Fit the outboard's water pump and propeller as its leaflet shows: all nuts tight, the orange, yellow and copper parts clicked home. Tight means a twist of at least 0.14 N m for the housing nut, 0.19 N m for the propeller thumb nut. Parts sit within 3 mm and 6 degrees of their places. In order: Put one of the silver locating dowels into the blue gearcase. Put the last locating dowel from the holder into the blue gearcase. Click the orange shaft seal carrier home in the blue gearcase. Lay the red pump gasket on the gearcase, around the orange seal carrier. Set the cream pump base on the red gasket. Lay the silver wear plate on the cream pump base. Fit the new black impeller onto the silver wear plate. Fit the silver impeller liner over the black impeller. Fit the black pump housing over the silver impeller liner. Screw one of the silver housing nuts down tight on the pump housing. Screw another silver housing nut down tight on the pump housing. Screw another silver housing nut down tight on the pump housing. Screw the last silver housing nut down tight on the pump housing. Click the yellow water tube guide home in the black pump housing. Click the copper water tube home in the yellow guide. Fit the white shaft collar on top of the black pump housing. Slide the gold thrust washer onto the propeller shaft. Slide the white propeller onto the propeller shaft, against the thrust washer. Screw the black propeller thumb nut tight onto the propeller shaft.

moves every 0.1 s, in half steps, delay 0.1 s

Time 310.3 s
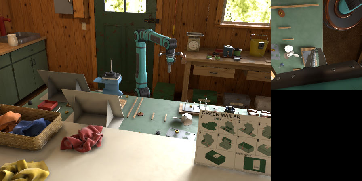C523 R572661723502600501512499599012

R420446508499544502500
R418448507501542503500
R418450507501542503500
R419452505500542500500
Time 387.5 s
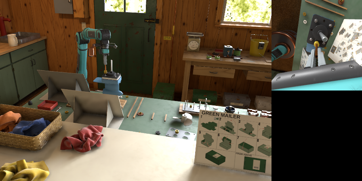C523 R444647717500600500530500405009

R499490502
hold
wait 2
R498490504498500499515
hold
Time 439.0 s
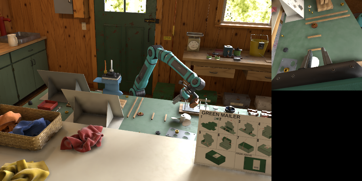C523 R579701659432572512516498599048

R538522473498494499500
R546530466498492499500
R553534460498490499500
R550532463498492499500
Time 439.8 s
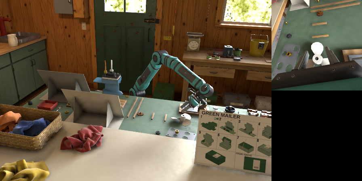C523 R595712647432573505507500600056

R510506492
R505500498
hold
hold
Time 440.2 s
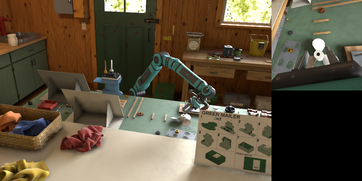C523 R597713646432573504506500600056

hold
R499504502
R499512502
R499522502500498500500
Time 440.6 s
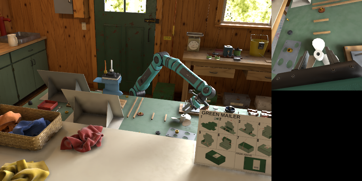C523 R597714646432573504506500600056

R501528503
R501530503
R499528502
R499522502
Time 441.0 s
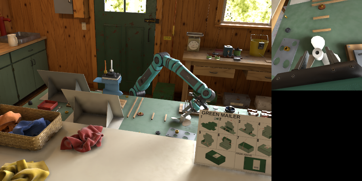C523 R597720646432573504505500600056

R498516504
R498508504
hold
hold
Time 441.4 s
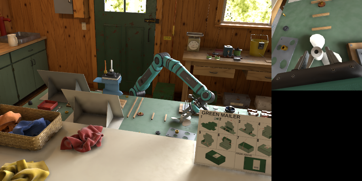C523 R597723646432573504505500600056

R499496502498498499475
hold
R499496502
R499498502500500500500
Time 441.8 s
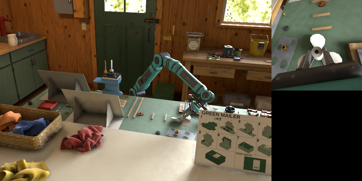C523 R597723646432573503504500600039

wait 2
R499486502
R497474503
R488454508500502500500
R476440515502502501500
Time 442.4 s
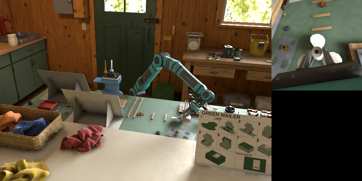C523 R597721646432573503504500600039

R451432531506504501500
R429430545508504501500
R414432560511506500500
R410436569511508500500
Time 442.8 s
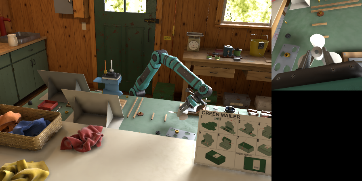C523 R587709652432573507507496600039

R411444581510510498500
R413454590510512498500
R420466600509514495500
R428478606507516494500
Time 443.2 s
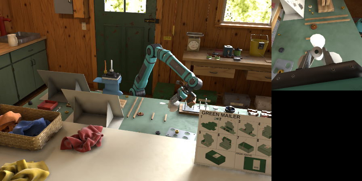C523 R571700667434573516513490599039

R434490613504518495500
R441500616504520495500
R448512619502522496500
R455520620501524498500
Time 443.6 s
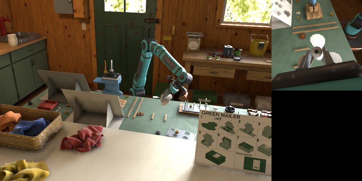C523 R559699688438575526523486596039

R458530622497524501500
R465538618494524504500
R471544612491524505500
R478548602490524508500
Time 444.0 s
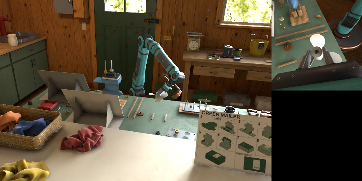C523 R552706710442575533538489592039

R487546588490522508500
R491542575491520509500
R494538557493514506500
R495534541494510504500
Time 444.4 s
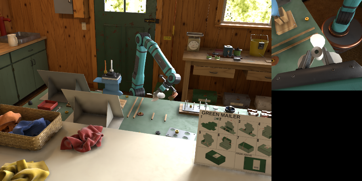C523 R549715726442573536550497586039

R497532525497506503500
R498530514
R499526506500502500500
R498516504
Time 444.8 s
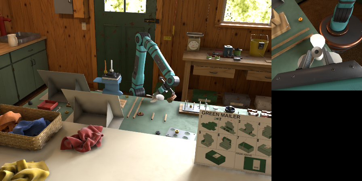C523 R549721730442573537554500584039

R498506504
hold
R499500502
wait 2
R499500502500500500517
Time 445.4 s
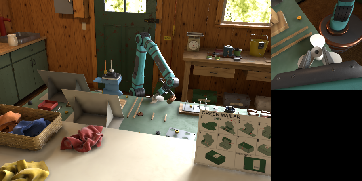C523 R549723730443573537554500584039

hold
hold
hold
R498494504
R499484502
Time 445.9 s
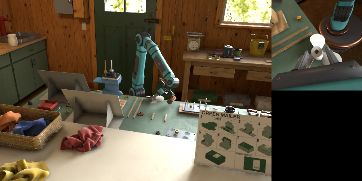C523 R549723730442573537554500584056

R505468502498498499500
R516452503495494498500
R540440505490486493500
R567438506485478489500
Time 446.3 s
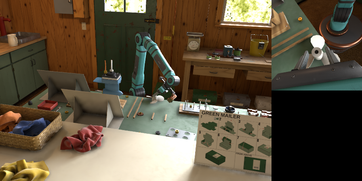C523 R551717730442574534552501586056

R592440506482470487500
R603444505481466489500
R608450503481464489500
R610458499482464492500
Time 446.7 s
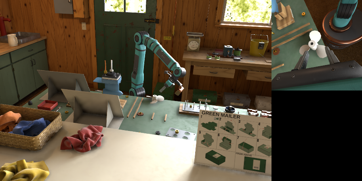C523 R568706731443581514535508593056

R612464495483464494500
R613470492482462496500
R617476489484460497500
R618482487482460501500
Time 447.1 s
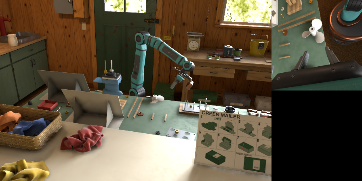C523 R589700729445583491512519598056

R619488483483462503500
R620492482484462506500
R619496479485462509500
R622500478484460510500
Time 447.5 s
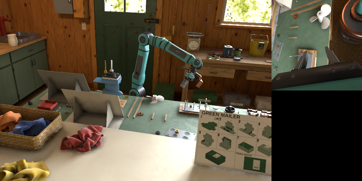C523 R612698726448580469487528595056

R623504476483462512500
R622506474484462515500
R622508472486464516500
R620510473486466518500
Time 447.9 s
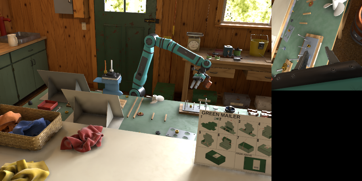C523 R635699721451571450462534586056

R620512473485466519500
R620512473484468521500
R621510471483468523500
R621510469482470525500
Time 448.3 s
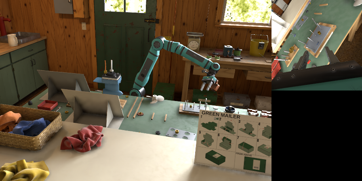C523 R658701715455560434440535572056

R620508468483470528500
R620506468482472529500
R618504467482474529500
R619504466482476529500
